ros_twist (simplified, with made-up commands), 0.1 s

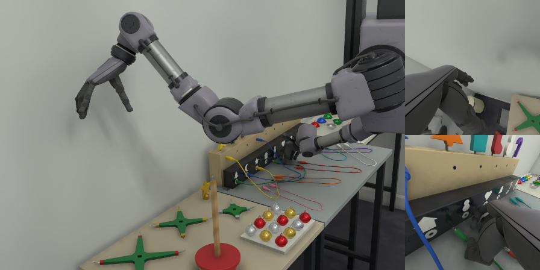R 405 -638 3, 44 11 -89, 22 -97 -1, 9, tips 15 29 108, 22 64 110, 5 43 74, -11 40 66, -27 37 60. L 694 237 497, -6 9 -99, -86 -51 1, 96, tips 15 12 123, 26 -105 124, 5 -106 125, -16 -106 122, -40 -102 103. Base. Camera 62 1173 806, 35 -88 -34, -94 -34 -6

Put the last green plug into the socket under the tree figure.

right_twist: {linear: {x: 0.005, y: 0.017, z: -0.013}, angular: {x: 0.00, y: 0.00, z: 0.00}}
right_gripper: {position: 0.010}
right_thumb: {thumb_x: 0.000, thumb_y: 0.000, thumb_z: 0.000}
right_index: {index_x: 0.000, index_y: 0.000, index_z: 0.000}
right_middle: {middle_x: 0.000, middle_y: 0.000, middle_z: 0.000}
right_ring: {ring_x: 0.000, ring_y: 0.000, ring_z: 0.000}
right_little: {little_x: 0.000, little_y: 0.000, little_z: 0.000}
left_twist: {linear: {x: 0.000, y: 0.000, z: 0.000}, angular: {x: 0.00, y: 0.00, z: 0.00}}
left_gripper: {position: 0.096}
left_thumb: {thumb_x: 0.000, thumb_y: 0.000, thumb_z: 0.000}
left_index: {index_x: 0.000, index_y: 0.000, index_z: 0.000}
left_middle: {middle_x: 0.000, middle_y: 0.000, middle_z: 0.000}
left_ring: {ring_x: 0.000, ring_y: 0.000, ring_z: 0.000}
left_little: {little_x: 0.000, little_y: 0.000, little_z: 0.000}
cmd_vel: {linear: {x: 0.000, y: 0.000}, angular: {z: 0.00}}
